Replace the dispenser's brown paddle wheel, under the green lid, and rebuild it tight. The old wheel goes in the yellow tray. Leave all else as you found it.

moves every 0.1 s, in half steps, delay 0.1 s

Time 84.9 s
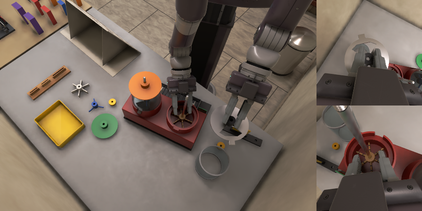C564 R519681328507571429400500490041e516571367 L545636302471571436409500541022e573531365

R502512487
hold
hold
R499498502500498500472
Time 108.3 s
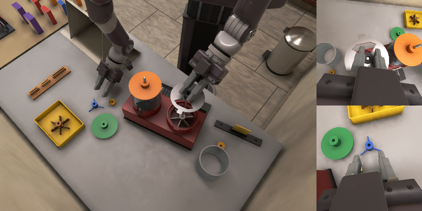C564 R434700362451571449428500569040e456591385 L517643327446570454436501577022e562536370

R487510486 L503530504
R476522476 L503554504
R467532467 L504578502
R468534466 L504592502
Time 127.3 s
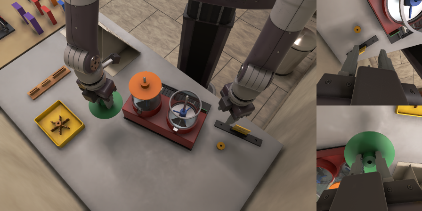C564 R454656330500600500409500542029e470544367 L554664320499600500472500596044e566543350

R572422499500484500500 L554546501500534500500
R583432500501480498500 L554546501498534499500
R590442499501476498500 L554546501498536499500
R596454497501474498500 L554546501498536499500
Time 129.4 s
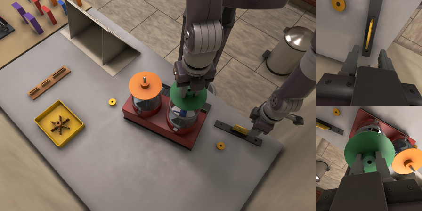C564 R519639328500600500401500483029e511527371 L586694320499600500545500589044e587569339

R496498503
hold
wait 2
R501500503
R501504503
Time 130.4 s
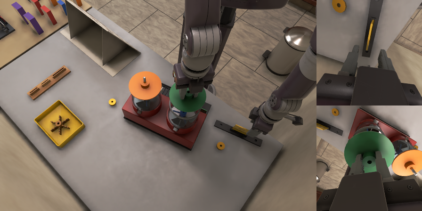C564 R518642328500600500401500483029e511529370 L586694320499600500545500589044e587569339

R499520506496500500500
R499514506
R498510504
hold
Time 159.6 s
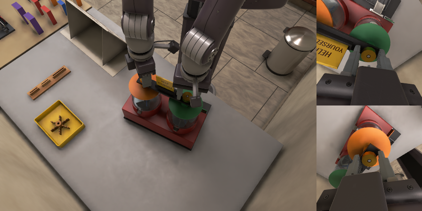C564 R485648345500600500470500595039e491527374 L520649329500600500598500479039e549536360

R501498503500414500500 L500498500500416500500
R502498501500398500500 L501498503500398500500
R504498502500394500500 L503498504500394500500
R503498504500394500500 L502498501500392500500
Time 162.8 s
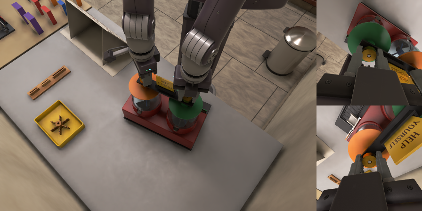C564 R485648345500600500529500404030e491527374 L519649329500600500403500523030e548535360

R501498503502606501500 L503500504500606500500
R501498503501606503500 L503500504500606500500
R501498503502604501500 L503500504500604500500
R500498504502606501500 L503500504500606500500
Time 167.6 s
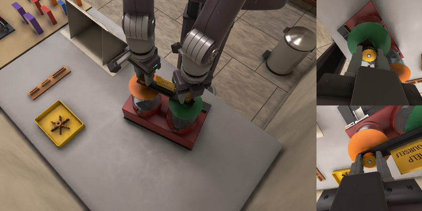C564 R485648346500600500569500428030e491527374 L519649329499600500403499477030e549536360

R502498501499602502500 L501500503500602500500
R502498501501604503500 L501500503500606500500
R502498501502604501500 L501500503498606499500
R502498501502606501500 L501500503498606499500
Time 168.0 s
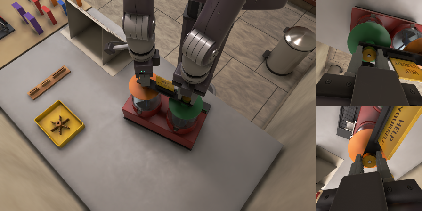C564 R485648345500600500499500400030e491527374 L519649329499600500414499551030e549536360

R500498500502606501500 L501500503500604500500
R499498502502604501500 L501500503500604500500
R499500502502606501500 L501500503498606499500
R499500502502606501500 L501500503498606499500
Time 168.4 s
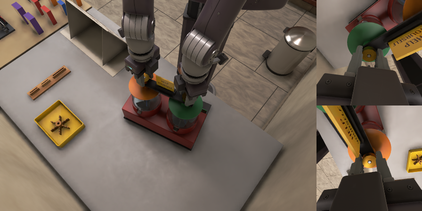C564 R485648345500600499426500432030e491527374 L519649329500600501478499598030e549536360

R501500503502604501500 L501500503498606499500
R501500503502604501500 L501500503500606500500
R500500504502606501500 L501500503500604500500
R500500504502606501500 L501500503499604502500
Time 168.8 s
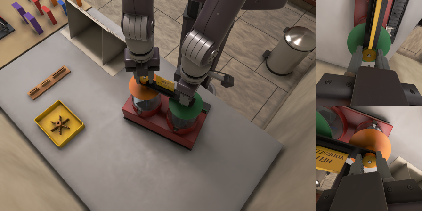C564 R485648345500600499400500507030e491527374 L519649329500600501557499582030e549536360

R500500504502604501500 L501500503499604502500
R500500504502606501500 L501500503499606502500
R502500505502604501500 L501500503499606502500
R502500505502598501500 L501500503499600502500
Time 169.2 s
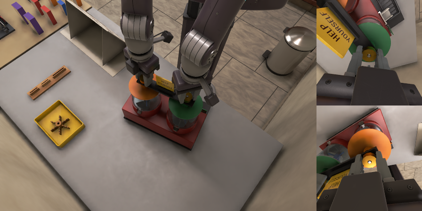C564 R485648345500600499436501577030e490527374 L519649329501600501599499516030e548536360

R503500504502562501500 L501500503499560502500
R503498504502522501510 L501500503499520502510
R503498504502502501509 L501500503499504502509
hold
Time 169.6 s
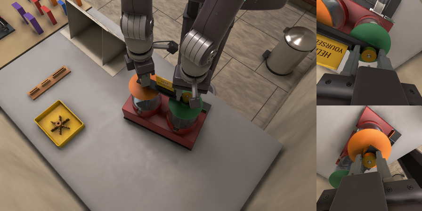C564 R485648345500600499470501595040e490527374 L519649329501600500598499479040e548536360

L502496501
R502500501500492500500 L502496501500492500500
R502500501500454500500 L502498501500454500500
R502498501500414500500 L502500501500414500500
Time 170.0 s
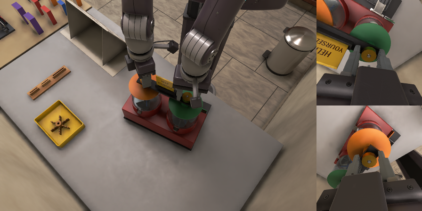C564 R485648345500600500462500592039e490527374 L519649329500600500599500486039e548536360

R502498501500398500500 L501498503500398500500
R502498501500396500500 L501498503500394500500
R502498501501396498500 L502498501500396500500
R502498501501394498500 L502498501500394500500
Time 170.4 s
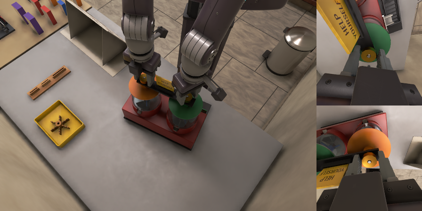C564 R485648345500600500408500539039e491528374 L519649329500600500580500559039e548536360

R504498502498396499500 L502498501500394500500
R504498502498394499500 L502498501500394500500
R504498502500394500500 L501498503500394500500
R504498502500396500500 L501498503500396500500
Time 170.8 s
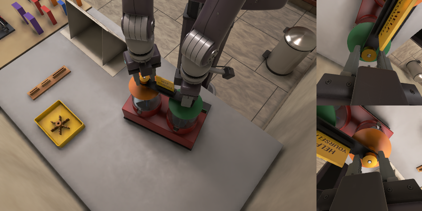C564 R485648345500600500408500460039e491528374 L519649329500600500512500599039e548536360

R503498504500394500500 L502500501500394500500
R501498503498394499500 L502500501500394500500
R501500503498396499500 L501498503499396502500
R503498504500394500500 L501498503499394502500
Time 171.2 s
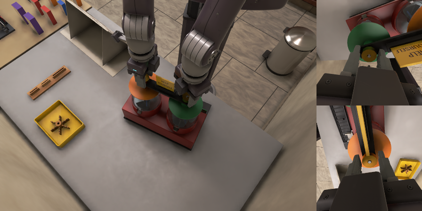C564 R485648345500600500465500406039e491527374 L519649329500600500436500577039e548536360

R503498504500392500500 L504498502500394500500
R501498503500396500500 L504498502500396500500
R501498503500396500500 L501498503500394500500
R501498503499402497500 L501498503500400500500
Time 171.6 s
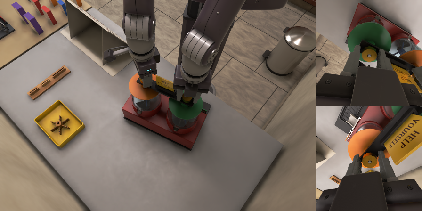C564 R485648345500600500545500411039e491527374 L520649329500600500400500506039e548536360

R501498503499440497500 L502498501500440500500
R501498503500480500500
hold
hold
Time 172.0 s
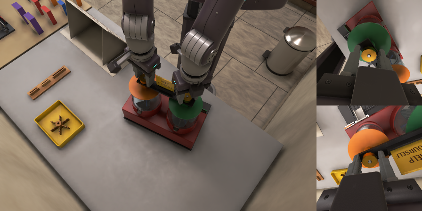C564 R485648346500600500574500433039e491527374 L519649329500600500405500469039e548536360

hold
R502500501500500500482 L501500503500500500482
hold
hold
hold
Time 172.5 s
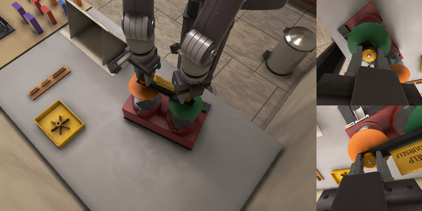C564 R485648346500600500574500433031e491528374 L519649329500600500405500470030e548536360

R502498501499524502500 L503498504500524500500
R502498501499568502500 L503498504500568500500
R502498501499596502500 L501498503500596500500
R502498501501604503500 L501498503500604500500
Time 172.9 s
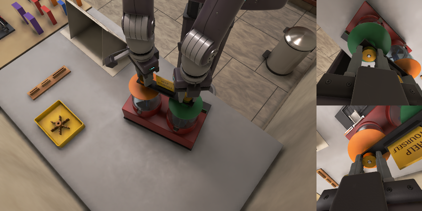C564 R485648345500600500547500412030e491527374 L519649329500600500400500504030e548536360

R502498501501604503500 L501498503500604500500
R502498501501606503500 L501498503500606500500
R502498501502604501500 L501498503500604500500
R502498501502606501500 L501500503500606500500
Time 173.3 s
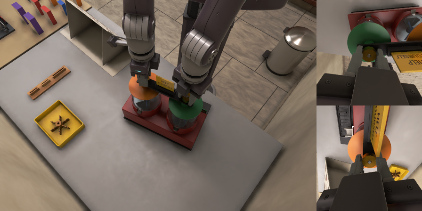C564 R485648345500600500469500405030e491527374 L519649329500600500434500575030e548536360

R501498503502606501500 L501500503500606500500
R499498502502606501500 L501500503500606500500
R501498503502606501500 L501500503500606500500
R501498503502606501500 L501500503500606500500
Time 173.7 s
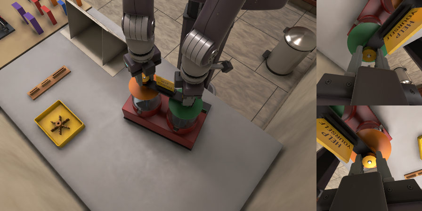C564 R485648345500600500409500458030e491528374 L519649329500600500509500600030e548536360

R501498503502606501500 L501500503500606500500
R501498503502606501500 L501500503500606500500
R500498504502604501500 L501500503500604500500
R500498504502606501500 L501500503500606500500
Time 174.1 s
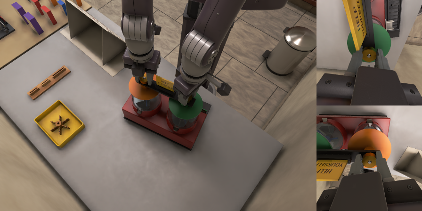C564 R485648345500600500407500537030e490528374 L519649329500600501579500562030e548536359

R500498504502606501500 L501500503500606500500
R502498505502606501500 L501500503500604500500
R503498504502582501500 L501500503500582500500
R503498504502538501500 L501500503500540500500
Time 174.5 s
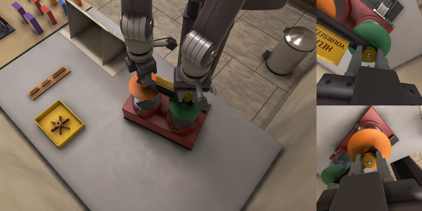C564 R485648345501600499460501592030e490528374 L519649329500600501599500488030e548536359

hold
hold
R503498504502500501510 L501500503500498500510
R503498504502500501509 L501500503500498500509
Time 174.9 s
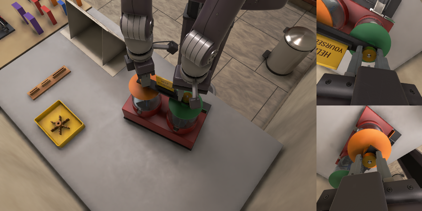C564 R485648345501600499469501595030e490528374 L519649329500600501598500478033e548536359

hold
hold
R502498501500492500500 L502498501500492500500
R502498501500454500500 L502498501500456500500
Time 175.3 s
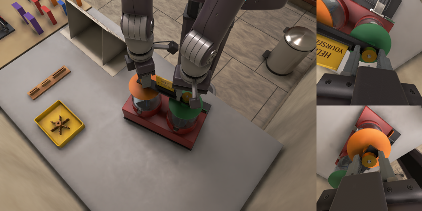C564 R485648345500600500469500595039e490528374 L519650329500600501598500480039e548536359

R502498501500414500500 L502498501500416500500
R502500501500398500500 L502498501498398499500
R502500501500396500500 L502498501498394499500
R502498501498394499500 L501498503500394500500
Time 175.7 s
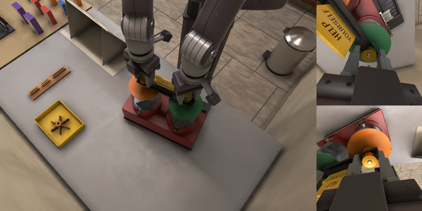C564 R485649345500600500418500557039e490528374 L519650329501600500591499542039e548536359

R504498502498396499500 L501498503500396500500
R504498502500394500500 L504498502500394500500
R502498501500394500500 L504498502500394500500
R502498501500394500500 L502498501500394500500
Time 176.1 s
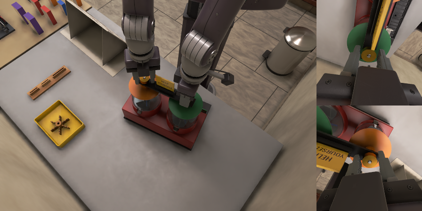C564 R485648345500600500402500480039e491528374 L519649329500600500532500595039e548536359

R503498504500394500500 L501498503500394500500
R503498504500396500500 L501498503499396502500
R503498504501396498500 L501498503499396502500
R503498504501396498500 L502498501500396500500
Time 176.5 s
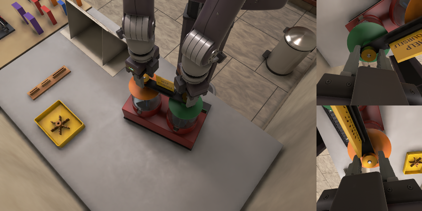C564 R485648345500600500448500415039e491528374 L519649329500600500453500588039e548536360

R501498503498394499500 L502498501500394500500
R501498503498394499500 L502498501500394500500
R503498504498394499500 L501498503500394500500
R503498504500394500500 L501500503500394500500
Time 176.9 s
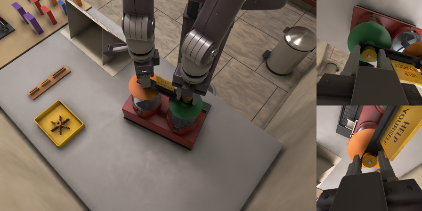C564 R485648345500600500526500404039e491528374 L519649329500600500403500526039e548536360

R501498503500402500500 L502500501499402502500
R502498501498442499500 L502498501499442502500
R502498501500480500500 L502498501500480500500
hold
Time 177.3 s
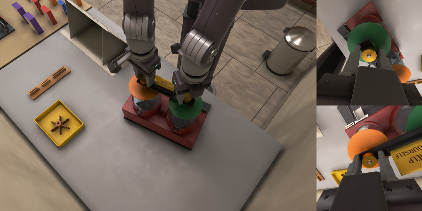C564 R485648346500600500574500433039e491528374 L519649329500600500405500470039e548536360

hold
hold
R501500503498500499482 L503498504500500500482
hold
hold
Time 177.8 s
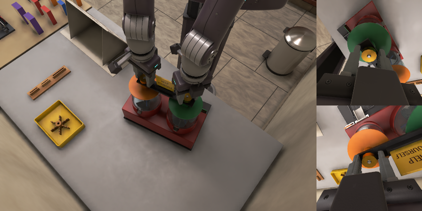C564 R485649345500600500575500433039e491528374 L519650329500600500405500469030e548536360

hold
R502498501500524500500 L503498504500524500500
R502498501500568500500 L501498503500568500500
R502498501501596503500 L501498503500596500500
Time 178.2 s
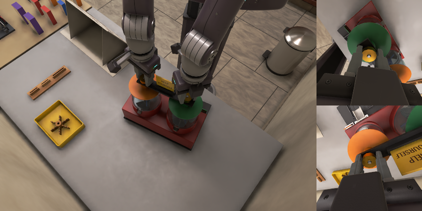C564 R485649346500600500569500428030e491528374 L519650329500600500403500476030e548536360

R502498501501604503500 L501498503500604500500
R502498501502604501500 L501498503500606500500
R502498501502606501500 L501498503500606500500
R502498501502606501500 L501498503500604500500
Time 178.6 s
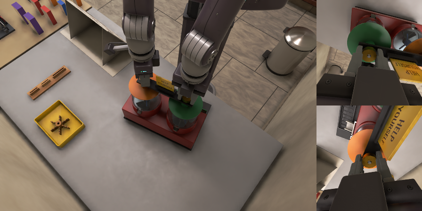C564 R485649345500600500499500400030e491528374 L519650329500600500414500552030e548536359

R500498500502606501500 L501498503500606500500
R499498502502604501500 L501498503500606500500
R499498502502606501500 L501498503500606500500
R501498503502606501500 L501498503500606500500
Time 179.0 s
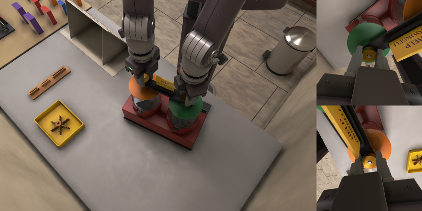C564 R485649345500600499427500432030e491528374 L519650329500600500478500598030e548536359

R501498503502606501500 L501498503500606500500
R501498503502606501500 L501498503500604500500
R500498504502606501500 L501498503500606500500
R500498504502606501500 L501498503500606500500
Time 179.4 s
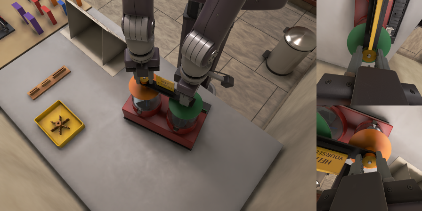C564 R485649345500600499400500507030e491528374 L519650329500600500556500583030e548536359

R500498504502606501500 L501498503500606500500
R500498504502606501500 L501498503500606500500
R502498505502604501500 L501498503500604500500
R503498504502580501500 L501498503500580500500
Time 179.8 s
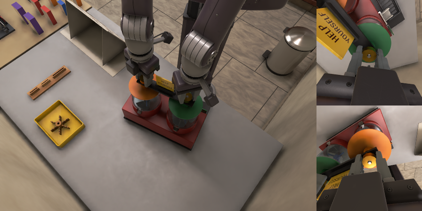C564 R485649345500600499437501578030e490528374 L519650329500600501599500516030e548536359

R503498504502538501500 L501498503500538500500
R503498504502510501510 L501498503500510500510
R503498504502500501509 L501498503500500500509
hold
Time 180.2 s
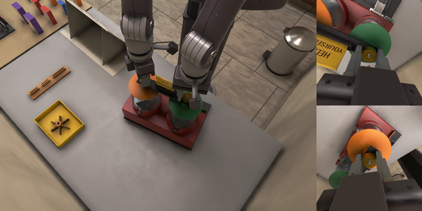C564 R485649345500600499470501595036e490528374 L519650329500600501598500478040e548536359

hold
R502498501500476500500 L502498501500476500500
R502498501500432500500 L502498501500432500500
R502498501500402500500 L504498502500402500500
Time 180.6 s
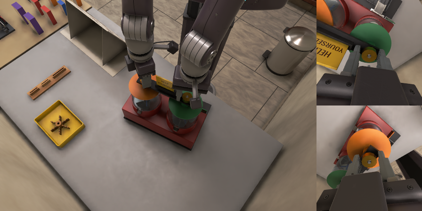C564 R485649345500600500462500593039e490528374 L519650329500600501599500486039e548536359

R502498501500394500500 L503498504500394500500
R502498501501394498500 L501498503500394500500
R502498501501394498500 L502498501500394500500
R502498501498396499500 L502500501500396500500
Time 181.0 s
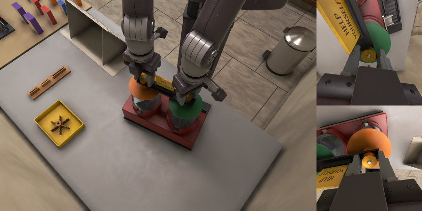C564 R485649345500600500408500539039e490528374 L519650329500600501580500560039e548536359

R504498502498396499500 L502500501500396500500
R504498502500394500500 L502498501500394500500
R504498502500392500500 L502498501500394500500
R503498504500394500500 L501498503500394500500
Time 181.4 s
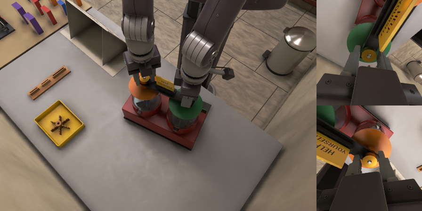C564 R485649345500600500408500460039e491528374 L519650329500600500512500599039e548536359

R503498504500394500500 L501498503500394500500
R503498504499396497500 L501498503500396500500
R503498504499396497500 L502498501500394500500
R501498503500394500500 L502498501500394500500
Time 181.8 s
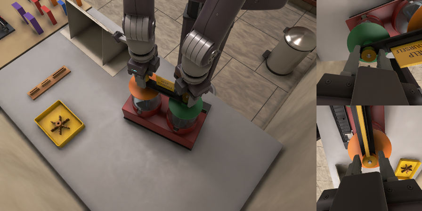C564 R485649345500600500466500406039e491528374 L519650329500600500436500577039e548536359

R501498503500394500500 L503498504500396500500
R501500503498394499500 L503498504500394500500
R501500503498394499500 L502498501500394500500
R503498504500418500500 L502498501499418502500
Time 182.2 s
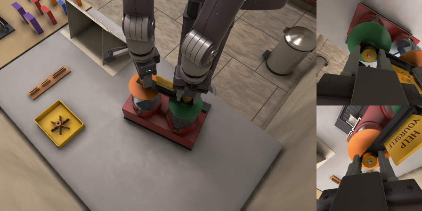C564 R485649345500600500544500410039e491528374 L520650329500600500400500507039e548535359

R501498503500462500500 L502498501499460502500
R502498501
R502498501500500500500
hold
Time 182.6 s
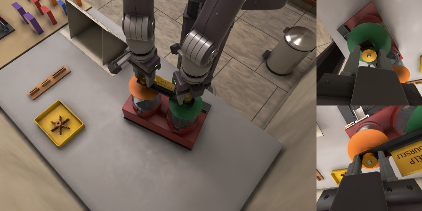C564 R485649345500600500574500433039e491528374 L520650329500600499405500469039e548535359

R501498503500500500482 L501500503500500500482
hold
hold
hold
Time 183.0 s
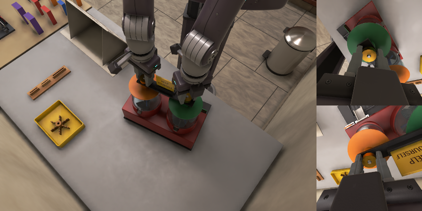C564 R485649345500600500574500433031e491528374 L519650329500600499405500469030e548535359

R502498501500524500500 L503498504500526500500
R502498501499568502500 L503498504500568500500
R502498501499598502500 L503498504500596500500
R502498501499604502500 L503498504500606500500
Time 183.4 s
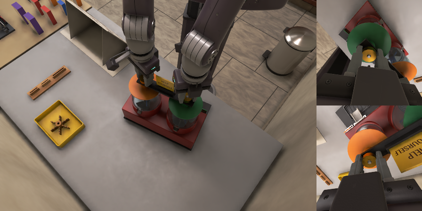C564 R485649345500600500556500417030e491528374 L519650329500600500400500493030e548535359

R502498501501604503500 L503498504500606500500
R502498501501606503500 L504498502500608500500
R500498500501604503500 L504498502500606500500
R500498500502606501500 L504498502500606500500
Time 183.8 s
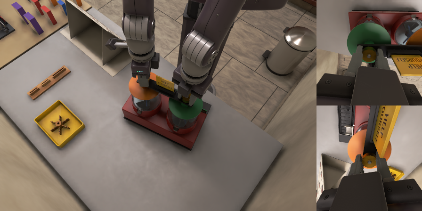C564 R485649345500600500479500402031e491528374 L519650329499600500427499568030e548535359

R500498500502606501500 L502498501498606499500
R500498500502606501500 L502498501498606499500
R499498502502606501500 L502498501498606499500
R499498502502606501500 L502498501498608499500
